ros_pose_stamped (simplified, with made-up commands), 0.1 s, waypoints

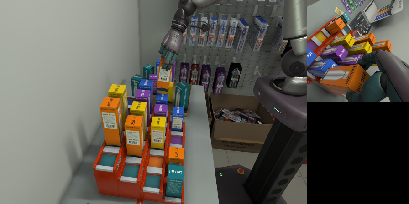R 524 -180 344, 32 -21 -92, 32 94 -10, 47, tips 15 15 125, 23 77 125, 6 77 125, -10 42 56, -22 42 51. Base. Camera 731 596 721, -16 -80 -59, -98 18 1
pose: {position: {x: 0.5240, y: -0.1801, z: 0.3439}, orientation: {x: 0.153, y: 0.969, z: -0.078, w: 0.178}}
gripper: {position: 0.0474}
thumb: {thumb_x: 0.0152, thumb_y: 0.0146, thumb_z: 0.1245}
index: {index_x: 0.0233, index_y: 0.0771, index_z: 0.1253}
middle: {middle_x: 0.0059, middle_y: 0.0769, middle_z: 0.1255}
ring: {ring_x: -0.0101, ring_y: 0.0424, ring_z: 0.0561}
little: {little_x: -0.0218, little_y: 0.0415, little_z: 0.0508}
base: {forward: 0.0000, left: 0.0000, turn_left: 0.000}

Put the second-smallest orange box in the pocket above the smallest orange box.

pose: {position: {x: 0.5467, y: -0.1132, z: 0.3639}, orientation: {x: 0.144, y: 0.973, z: -0.075, w: 0.166}}
gripper: {position: 0.0332}
thumb: {thumb_x: 0.0161, thumb_y: 0.0344, thumb_z: 0.1214}
index: {index_x: 0.0225, index_y: 0.0670, index_z: 0.1240}
middle: {middle_x: 0.0063, middle_y: 0.0670, middle_z: 0.1234}
ring: {ring_x: -0.0096, ring_y: 0.0411, ring_z: 0.0574}
little: {little_x: -0.0214, little_y: 0.0415, little_z: 0.0508}
base: {forward: -0.0003, left: -0.0002, turn_left: 0.000}
